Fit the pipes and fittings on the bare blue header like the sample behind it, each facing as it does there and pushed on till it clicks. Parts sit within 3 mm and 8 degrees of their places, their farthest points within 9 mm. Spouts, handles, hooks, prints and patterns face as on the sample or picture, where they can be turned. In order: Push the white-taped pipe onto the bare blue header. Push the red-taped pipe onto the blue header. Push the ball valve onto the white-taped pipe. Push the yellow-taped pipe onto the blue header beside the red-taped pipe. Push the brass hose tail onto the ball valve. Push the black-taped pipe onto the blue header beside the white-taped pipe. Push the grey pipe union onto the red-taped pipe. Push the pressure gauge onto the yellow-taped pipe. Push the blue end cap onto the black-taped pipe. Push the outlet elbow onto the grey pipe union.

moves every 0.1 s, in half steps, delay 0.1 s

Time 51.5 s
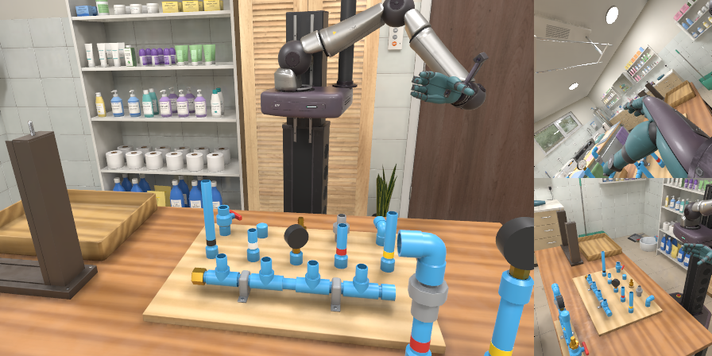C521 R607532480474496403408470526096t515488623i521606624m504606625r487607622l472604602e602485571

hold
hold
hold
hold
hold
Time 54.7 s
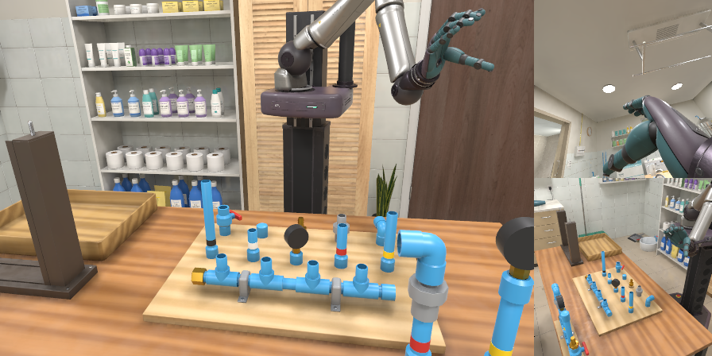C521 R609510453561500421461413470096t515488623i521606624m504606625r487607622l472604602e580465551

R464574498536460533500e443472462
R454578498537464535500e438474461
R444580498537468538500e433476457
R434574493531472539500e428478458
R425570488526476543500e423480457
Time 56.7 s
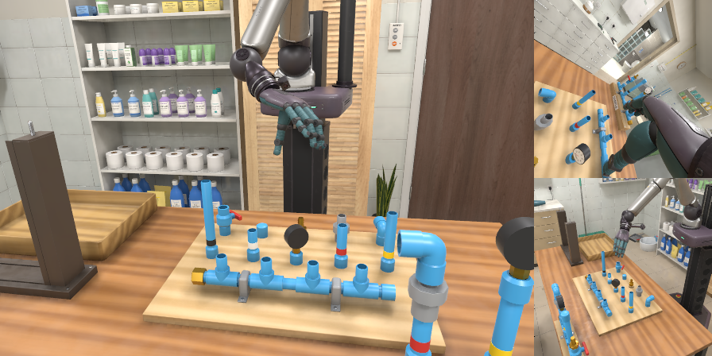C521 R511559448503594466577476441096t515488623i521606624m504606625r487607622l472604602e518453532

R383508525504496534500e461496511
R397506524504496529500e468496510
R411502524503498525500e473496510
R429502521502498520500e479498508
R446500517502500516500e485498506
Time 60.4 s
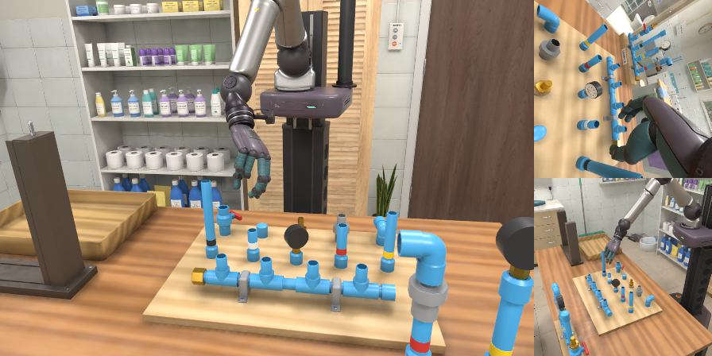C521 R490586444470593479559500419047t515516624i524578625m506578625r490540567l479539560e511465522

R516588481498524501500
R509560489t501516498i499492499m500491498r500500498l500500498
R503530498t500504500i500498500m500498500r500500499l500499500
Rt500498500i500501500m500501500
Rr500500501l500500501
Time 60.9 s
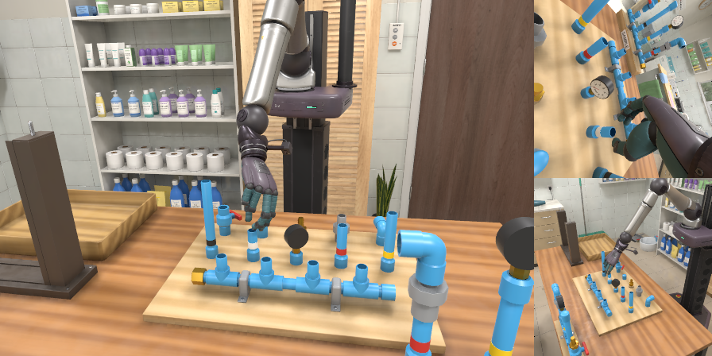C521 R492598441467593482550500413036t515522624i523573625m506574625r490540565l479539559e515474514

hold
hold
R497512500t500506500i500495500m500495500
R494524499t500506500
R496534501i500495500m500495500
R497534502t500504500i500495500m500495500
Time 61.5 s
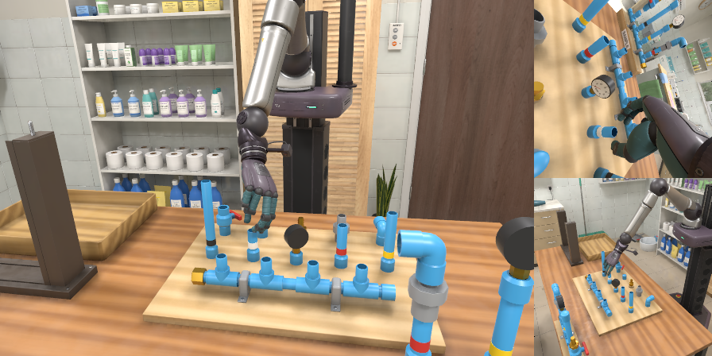C521 R492601441467593481550500413033t515523624i523571625m506571625r490540566l479539560e515477513

R500530503t500504500i500495500m500495500
R498522501i500495500m500495500
R498514501t500504500i500495500m500495500
Rt500504500i500495500m500495500
Rt500504500i500495500m500495500
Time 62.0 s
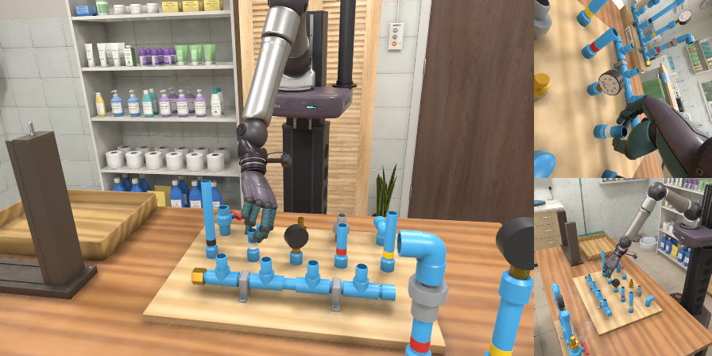C521 R492606441467593481550500413020t515528624i523563625m506564625r490540566l479539560e515481511

Rt500502500i500497500m500495500
Rt500499500i500501500m500495500
Rt500504499i500498499m500499499
Rt501510497i499495498m500498498r500500498l500500498
Rt501514496i499494498m499497497r500500497l501500497
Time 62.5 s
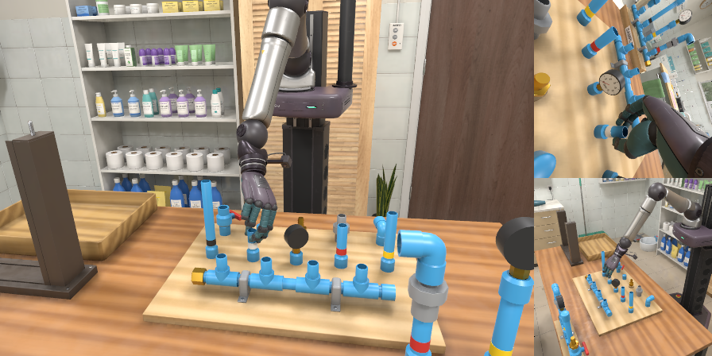C521 R492607441467593481550500413017t515528625i524561625m507560625r490540566l479539560e515481511

Rt501511498i499495499m499497499
R500496503m500496499r500500497l501501497
R500482503r500500497
R501462502i499494498m500495498l500500498
R508430494500498500500t501510497r500500497l500500498
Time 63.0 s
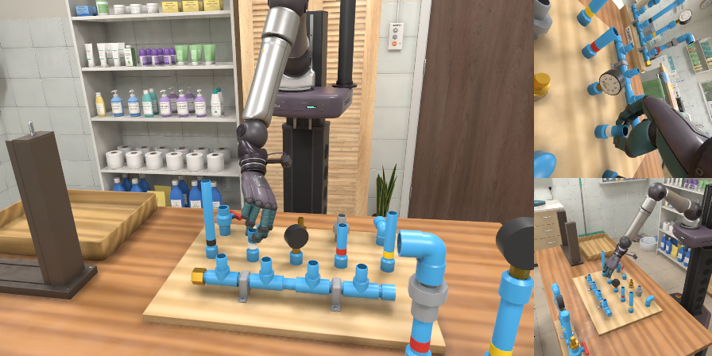C521 R492605441467593481550500413015t515530625i524561626m507560625r490540561l479540555e515479512

R521406485500494500500l500500498e485434540
R544402469502488499500i499494498r500500497l500501498e482440540
R563412455500482497500t501511497r500501498l500501498e487458529
R580430440500478497500e508482511
R589442432500476497500r499501499l500501499
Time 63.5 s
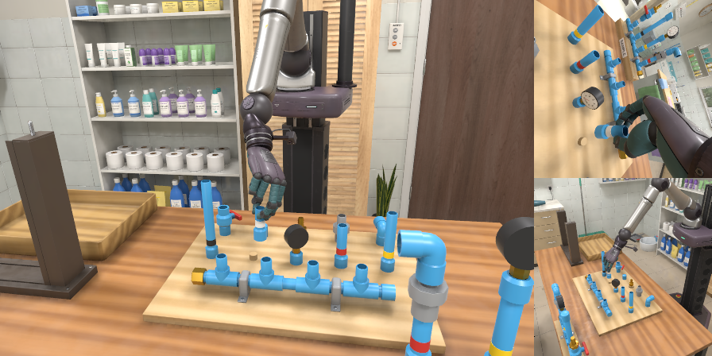C521 R500588435469593479556500417015t515530624i524561625m506560625r491540558l479541552e513468519

R595454430502474496500t502512497m500495498r499501499l500501499
R596462429502474496500
R598468430502472496500i499493498r500501499
R599472429500472497500r500501499
R598478427500472497500m499494498r500502499
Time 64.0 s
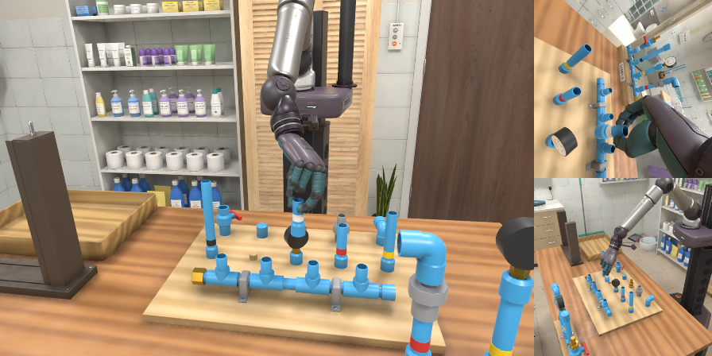C521 R520579419476594475571500430015t515530624i524561625m506560625r490542556l478542551e527474514

R600484426500472497500
R596498429500474497500
R589512436500476497500
R563526455499482498500
R537532473
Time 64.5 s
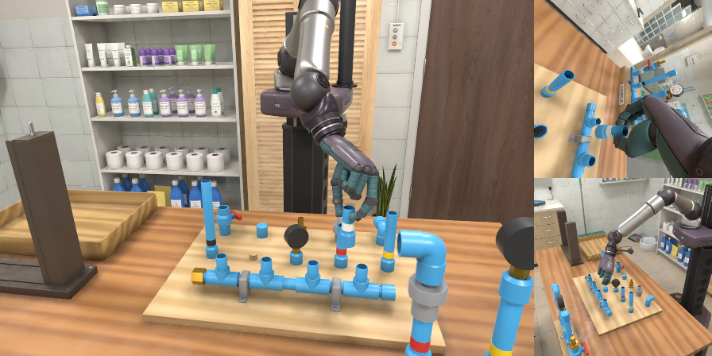C521 R541578403482595473583499445014t515530624i524561625m506559625r490543556l478542551e535489507

R513524491
R504512499500498500500
hold
hold
hold
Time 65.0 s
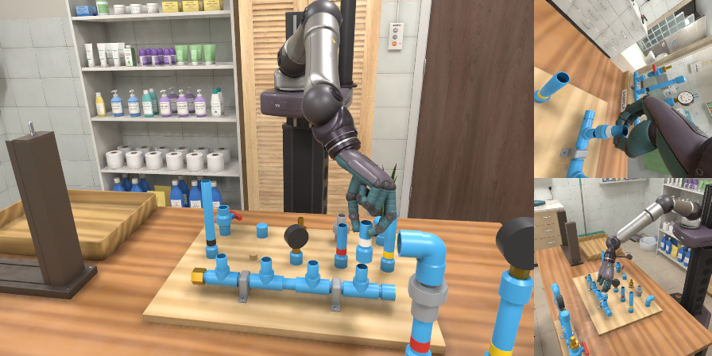C521 R544583401483595472585499448014t515530624i524561625m506559625r490543556l478542551e536494506

hold
hold
hold
R498496504
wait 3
R497508502
R494518502498500501500
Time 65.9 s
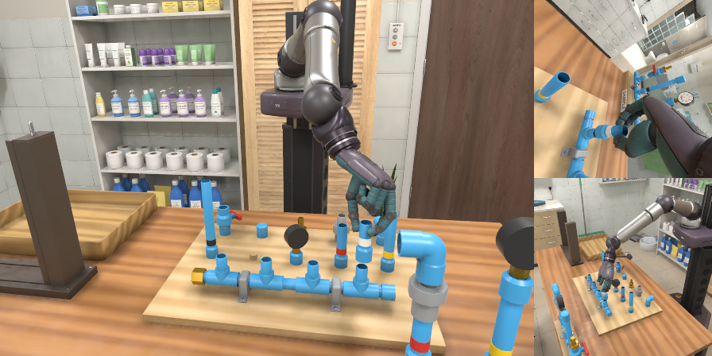C521 R544583401483595472585499448014t515530624i524561625m506559625r490543556l478542551e535494506

R494528502
R497528502
R497518502
Re491510494
hold
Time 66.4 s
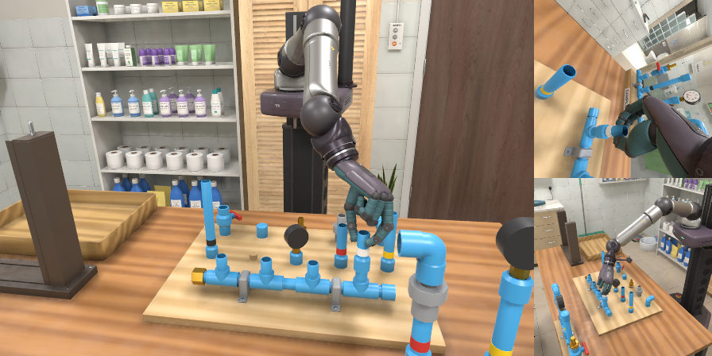C521 R543588401483594471585500448014t515530624i524561625m506559625r490543556l478542551e535496505

R500498503
hold
R500500503t501516495i498491497m500494497
R500508503t502525491i498486495m500490495r500499501l500500501
R498518504t503530488i497484494m500488494
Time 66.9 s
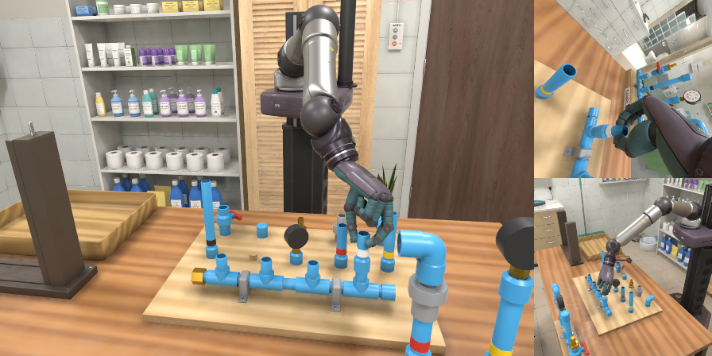C521 R544588401483594471585500448014t515531624i524560625m506559625r490543556l478542551e534497505

R498526504t504531487i497482493m500487493
R498528504r500501499l500500499
R498528501
R498532504m499487494
R498534504
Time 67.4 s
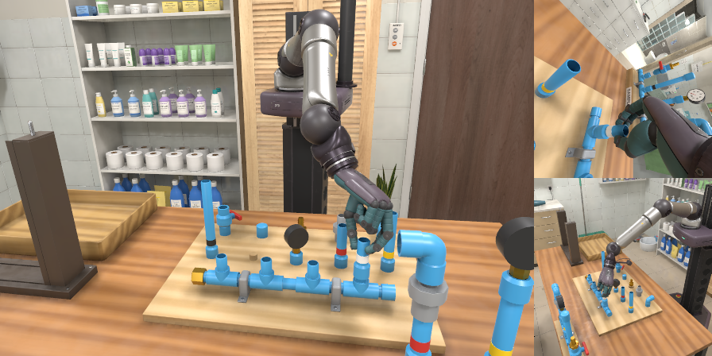C521 R544591400483594470585499448013t513532624i524560625m507559625r490543556l478542551e534500504

Ri497484494
hold
hold
R496510505t504526490i497487495m499489495
R496492505t504523492i498489496m499490496
R496490505t504520494i498490497m499492497
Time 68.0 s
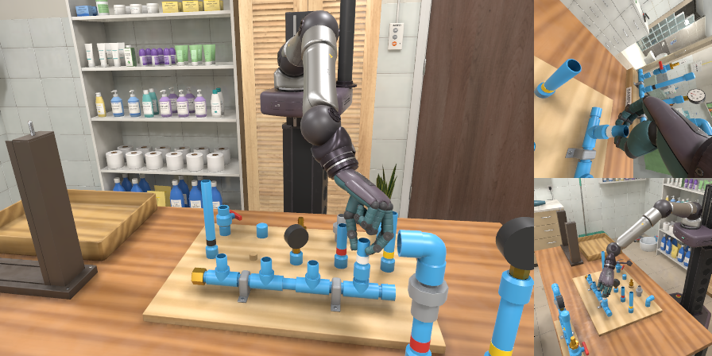C521 R544591401483594471585499448013t514531624i524559625m507559625r490543556l478542551e534500504

R498490504t503518494i498491497
Rt502517495m499493497
R498492504t502516495i498491497
hold
Rt501511497i499494498m500495498
R498494504t500504499i499498499m500498499
R498492504t500499500i500501500m500501500
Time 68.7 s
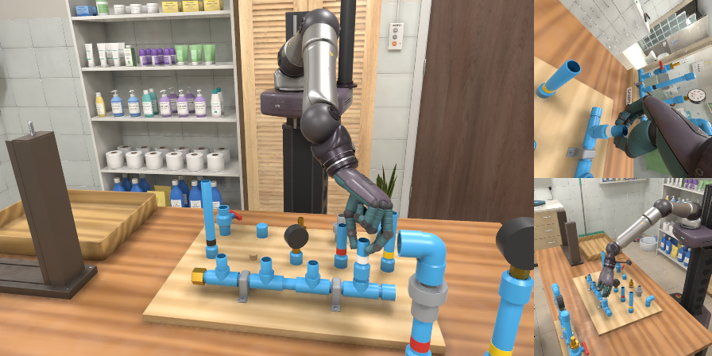C521 R544591401483594472585500448015t514530624i525561625m506560625r490543556l478542551e534498504

R498482504t500497500i500503500m500503500
R499470506t500495500i500504500m500504500
R497454524t501486500i500515499m500516499r500498504l501498504
R495448545498500501500t501490500i499513500m500514500r500499503l500499503
R493456576497500502500i499509500m500509500r500498507l501498506e492400537
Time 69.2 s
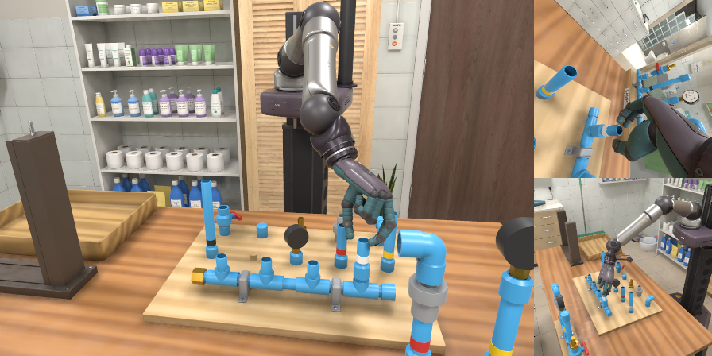C521 R543585404483594471585499448040t515519624i525574625m506574625r490542559l478540553e535491507

R491474600i499502500r500499504l500499503e478394545
R488496614498500504500r500500504l500500503
R488512617498502504500r500500502l500500502
R490534606498502504500r500500502
R489550591498502504500r500500502
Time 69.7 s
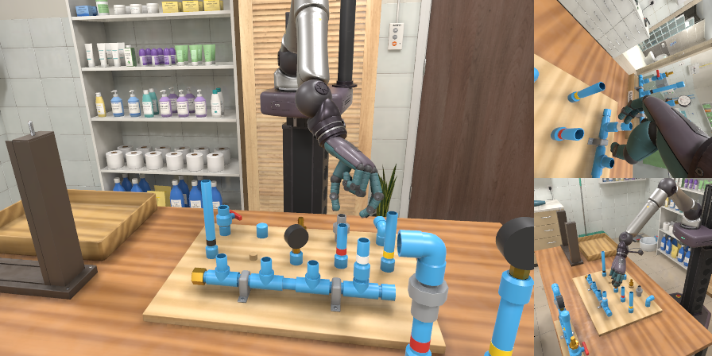C521 R541583423481593469585500447043t515517624i524576625m506576625r490541564l478540558e530474514

R493554562r500500502l501500501
R496546535r500499501l501500501
R499530516e476516490
hold
hold
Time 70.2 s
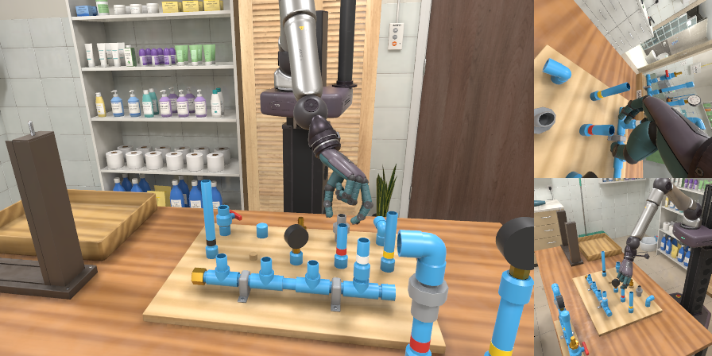C521 R540592433479592468585501447043t515517624i524576625m506576625r490540566l479539559e519473515

hold
hold
R501510502t500505500i500495500m500495500
R503524500
R503534500t500505500i500495500m500495500
R501536502t500504500i500495500m500495500
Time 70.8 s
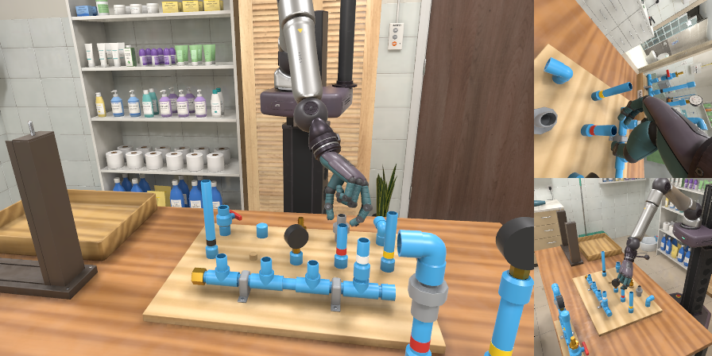C521 R541595433479592468585501447035t515521624i524572625m506571625r490540566l479539559e518475513

R500528503t500504500i500495500m500495500
R500522503t500504500i500495500m500495500
R500512503t500504500i500495500m500495500
Rt500504500i500495500m500495500
R500502503t500504500i500495500m500495500
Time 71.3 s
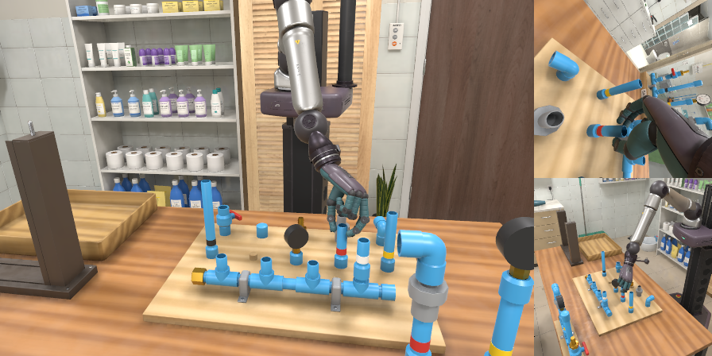C521 R541600433479592468585501447022t515527624i524564625m506564625r490540566l479539559e517479511

Rt500505500i500495500m500495500
Rt500499500i500499500m500495500
Ri500501500m500497500
Rt501507498i499497499m500498499
Rt501514497i499494498m500498498r500500497l500500498
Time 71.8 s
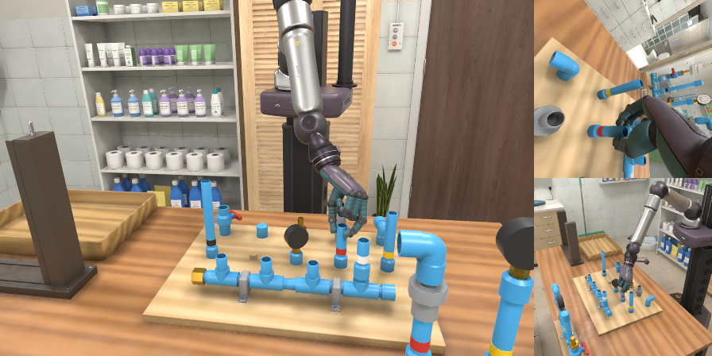C521 R541600433479592468585501447018t515527625i524562626m506558626r490540566l479539559e518479511

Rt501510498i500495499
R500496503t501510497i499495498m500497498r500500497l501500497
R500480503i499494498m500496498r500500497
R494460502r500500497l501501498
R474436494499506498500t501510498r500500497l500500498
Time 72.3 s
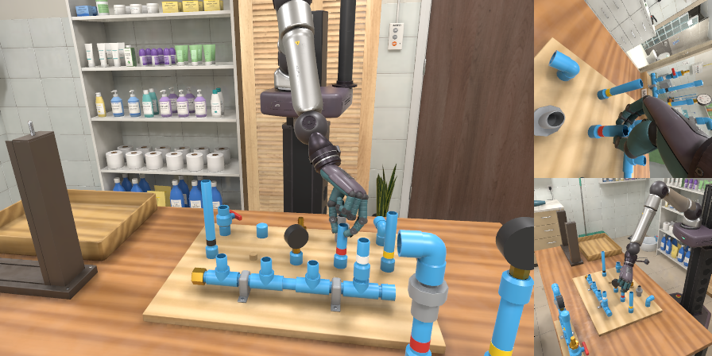C521 R541599433479592468585501447015t515530624i524561625m506559625r490540562l479539556e518477512

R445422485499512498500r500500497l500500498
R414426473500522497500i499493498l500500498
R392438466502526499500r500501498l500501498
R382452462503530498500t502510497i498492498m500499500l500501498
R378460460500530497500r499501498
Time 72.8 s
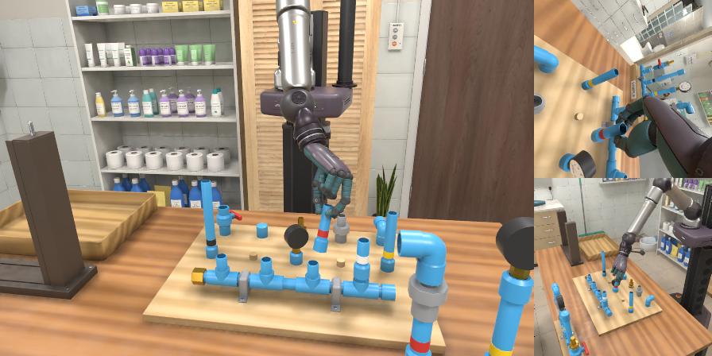C521 R526585428477593471578500437012t514531624i524562626m506556624r491540558l479540553e518470517

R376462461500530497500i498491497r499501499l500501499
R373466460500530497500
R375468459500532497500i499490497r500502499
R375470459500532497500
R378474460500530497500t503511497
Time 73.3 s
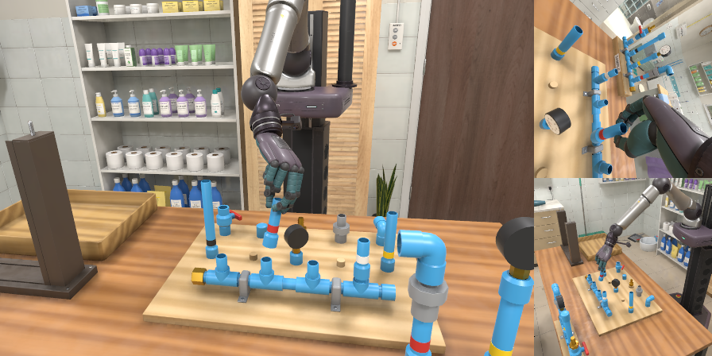C521 R500578419473594478561499421012t514532624i524562626m506556624r490542556l478542551e517474514

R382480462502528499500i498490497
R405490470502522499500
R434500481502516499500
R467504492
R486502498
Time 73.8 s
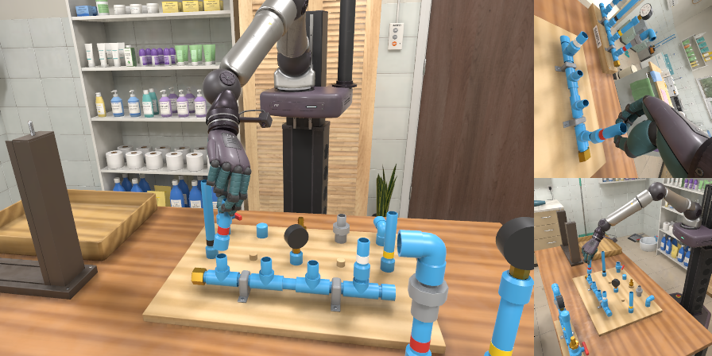C521 R479576412471594485547500412012t514532624i524562626m506556624r490543556l478542551e514482510

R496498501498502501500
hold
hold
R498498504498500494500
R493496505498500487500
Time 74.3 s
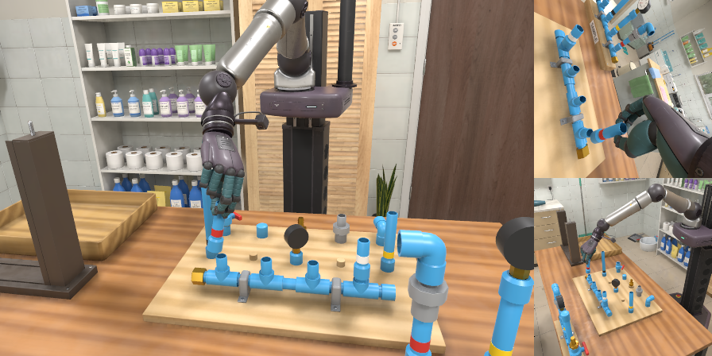C521 R478576412471594485546500411012t514532624i524562626m506556624r490543556l478542551e514483510

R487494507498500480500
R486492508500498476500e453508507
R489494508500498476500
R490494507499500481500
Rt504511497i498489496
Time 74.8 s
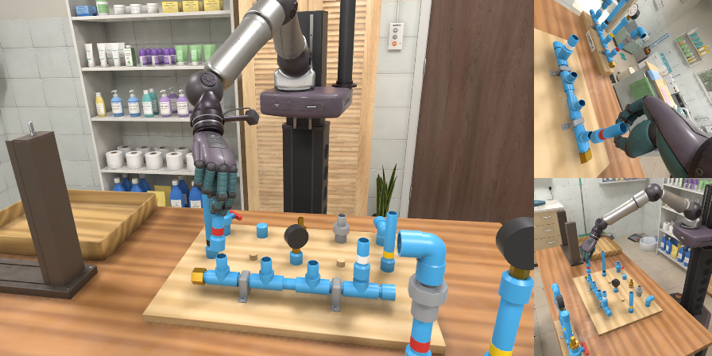C521 R476575412485598484545492411012t514532624i524562626m506556624r490543556l478542551e506484511

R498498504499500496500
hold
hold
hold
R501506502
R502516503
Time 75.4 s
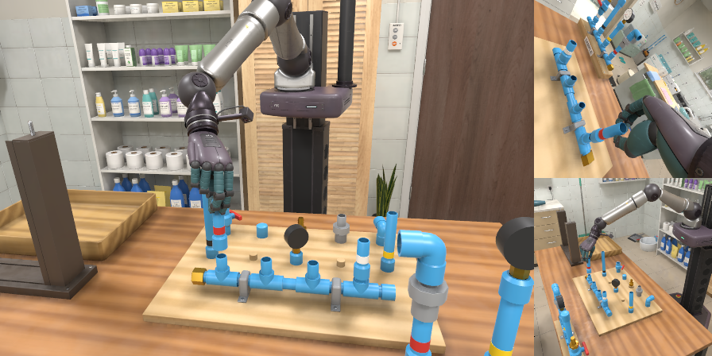C521 R476575413488598484545491411012t515532624i525562626m506556624r490543556l478542551e505484511

R502526503m500500501
R501528504
R500520503m500497498
hold
hold
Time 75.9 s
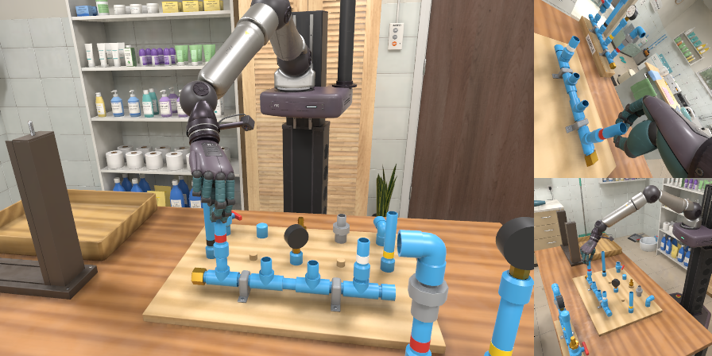C521 R476580413488598484545491411012t515531624i525562626m506555624r490543556l478542551e504486510

hold
R500508503t503515495i497487495
R500518503501500502500t504524491i496483493m499494497
R500528503t505529488i496480492m499492496
R500528503m499491496
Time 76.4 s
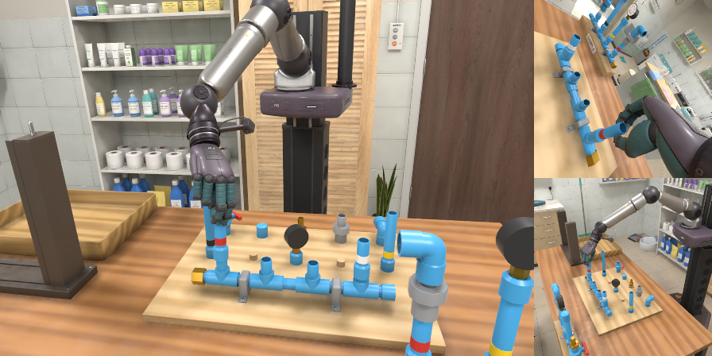C521 R476583413488598484545491411010t515532624i523562625m506554623r490543556l478542551e504488509

R500530503t505529488i497479491m500493497
R498528504i496478491m500496498
R499526506
hold
R499522506
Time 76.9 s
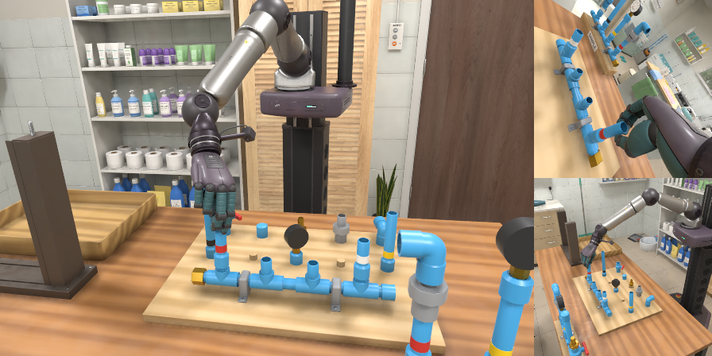C521 R476586412487598483545491411008t514535623i520563626m505552622r490543556l478542551e503490509

Rt505526489i501481494m500493497
hold
R503516508t505523491i500482494m500495498
R506504508t504518493i498483494m500499499
R506490508t504515495i498485495m500501500
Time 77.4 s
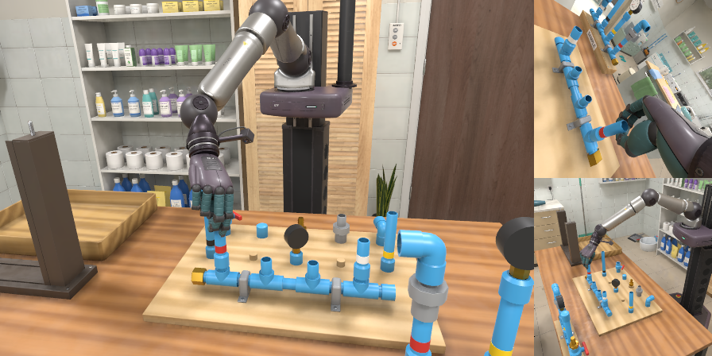C521 R476586412487598483545490411005t513537622i524564626m506549621r490543556l478542551e503491509

R506488508t504513496m500501501
R506490508500498500500t504511497i498486496m500501501
Rt504510497i498486496
Rm500501500
R506492505t505509497
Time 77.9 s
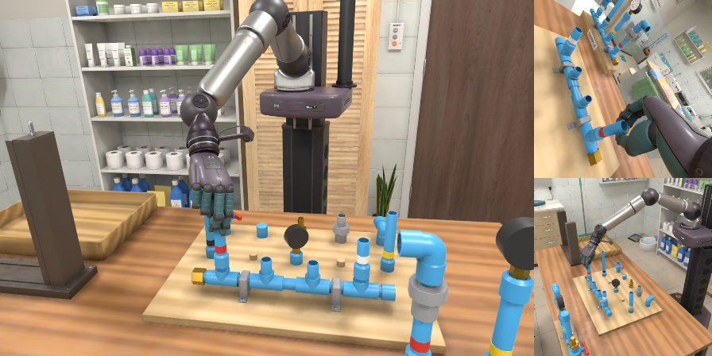C521 R476586412487598483545491411007t513536623i524565627m506552623r490543556l478542551e504489509

Rt503507498i499489497
R506494505t501502499i500496499
R506492505t500499500i500501500m500501500
R506480505t500497500i499503500m500503500
R506460505t500495500i499505499m500505500
R505426511t501483501i499514498m500522501r500500503l500499501
R504400522t501482501i500514499m501529500r500499504l500498505
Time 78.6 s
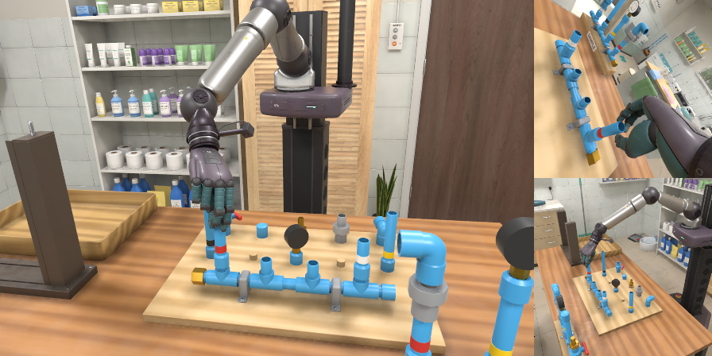C521 R476580413487598484545491411023t513529624i523573626m506561624r490543557l478541551e505486510

R497396551501498504500i501508499r500498507l500499504e516410543
R492412585500498507500t501493500m500508500l500499503
R488450617501496512500i500499500m500498501r500500503l500500502
R488484634501496512500i500499500r500500502
R488516641502496513500r500500502l501500502
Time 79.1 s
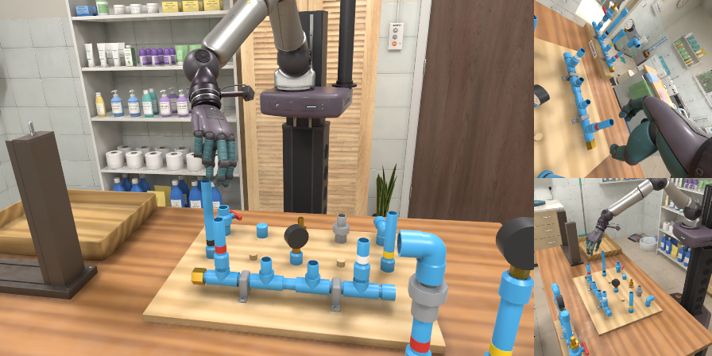C521 R475565430482597483547493412051t515514624i524580625m506581625r490541564l478540557e507465522

R488536639501496512500
R487552637501496512500l500500502
R488562631501496512500r500499501l500500502
R491576625501496512500
R493586613501498512500
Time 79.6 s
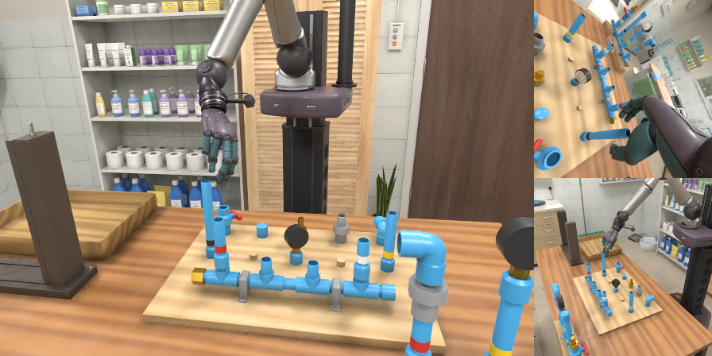C521 R472575459474595482550497414050t515514624i524580625m506580625r490540566l478540559e501456533

R493602593501498509500
R494608571502498506500
R497596544501498504500
R497572524
R500540510
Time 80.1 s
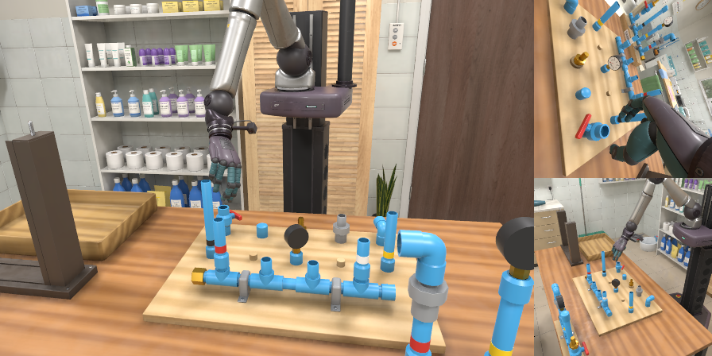C521 R471596473470594482551500414050t515514624i524580625m506580625r490540566l478540560e495465527

hold
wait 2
R498500501
hold
R501504502t500505500i500495500m500495500
R504512499
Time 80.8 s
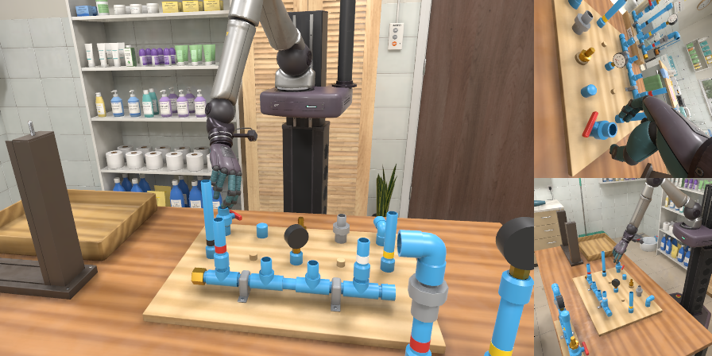C521 R471598473470594482551500414050t515514624i524580625m506580625r490540566l478540560e494467525

R507522500i500495500m500495500
R504528499t500504500i500495500m500495500
R501526502m500495500
R500522503t500503500i500496500m500495500
R498514501t500504500i500496500m500495500
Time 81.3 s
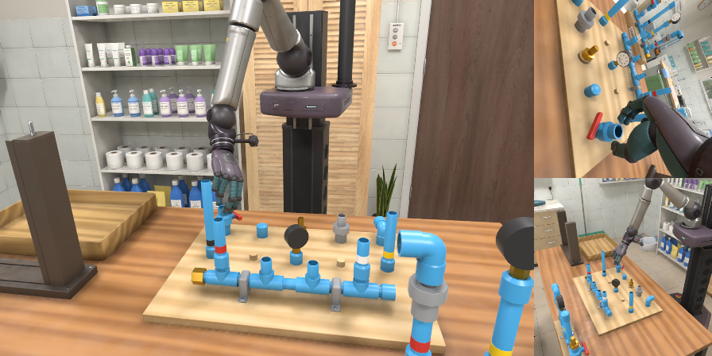C521 R472603473470594482551500414035t515521624i524572625m506571625r490540566l478540560e493471522

Rt500504500i500496500m500495500
Rt500504500i500496500m500495500
Rt500504500i500496500m500495500
Rt500504500i500496500m500495500
Rt500499500i500498500m501500500
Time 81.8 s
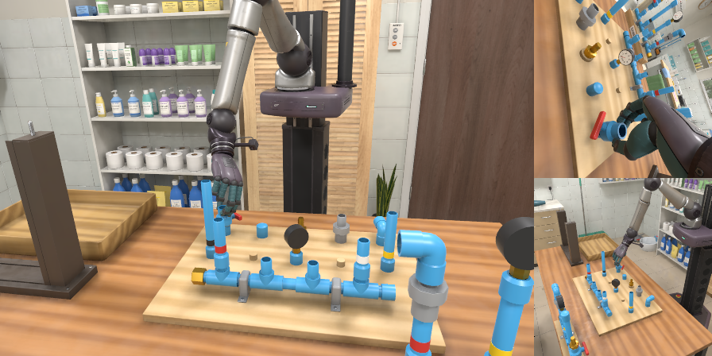C521 R472605472470594482551500414024t515525625i524566625m506564626r490540566l478540560e493472522

Rt500505499m500498499
Rt501511497i499497499m500496498r500500497l500500498
Rt501515496i499495498m499494497l501500497
Rt501513497r500500497
Ri499493498m500493497r500500497l501501498
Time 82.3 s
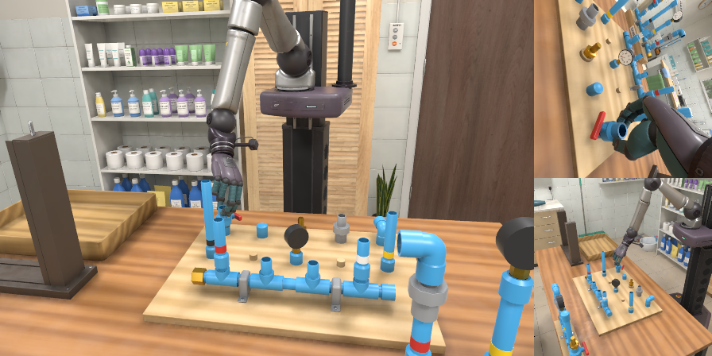C521 R472605472470594482551500414022t515527624i524566625m506563625r490540563l479540557e493472522

R501500502m500494498r500500497l501500498
R503500500r500500497l500500498
hold
Ri499494499r500500497l500500498
hold
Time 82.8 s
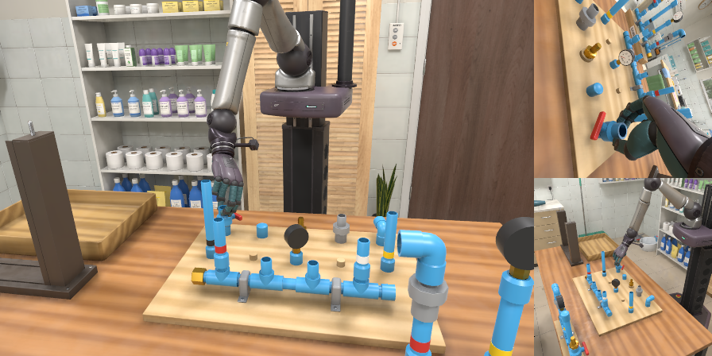C521 R472605472470594482551500414022t515527624i524565625m506563625r490540559l479540554e493472522

Rt501513497r500501498l500501498
hold
R500496503
R500480503r499501499l500501499
R502460499500498500500
R519434482500494500500
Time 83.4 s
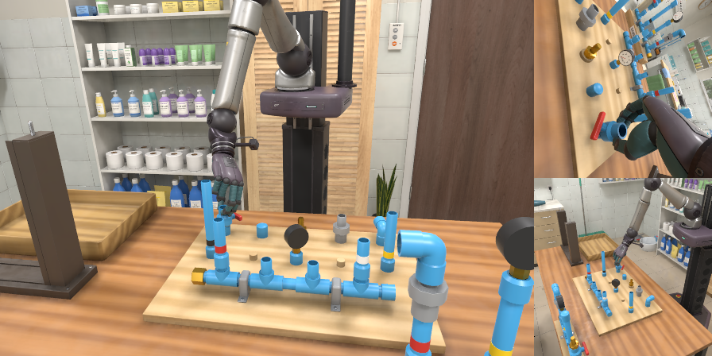C521 R472604472470594482551500414022t515527624i524565625m506563625r490541557l478541552e494472522

R541420461500488500500t501512497r500502499l500500499
R566422438502484499500
R580432423502480499500
R589444414502476499500
R592452412500474497500
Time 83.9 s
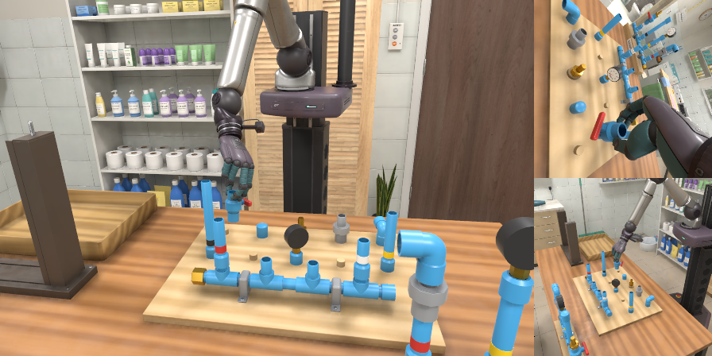C521 R483589461472594480560501420022t515527624i524565625m506563625r490543556l478542551e500461528

R594456411500474497500
R592458409500476497500
R595458410500476497500
R595458410500476497500
R595460410499474498500
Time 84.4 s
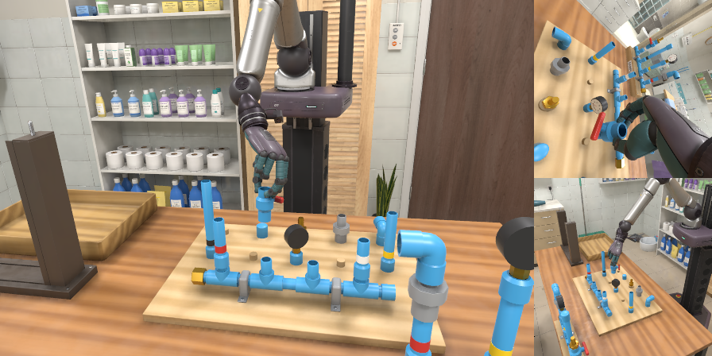C521 R503580441478595476574500432022t515527624i524565625m506563625r490543556l478542551e511463523

R595460410499474498500
R594460408499474498500
R592460409502476499500
R595460410502474499500
R595462410500474497500
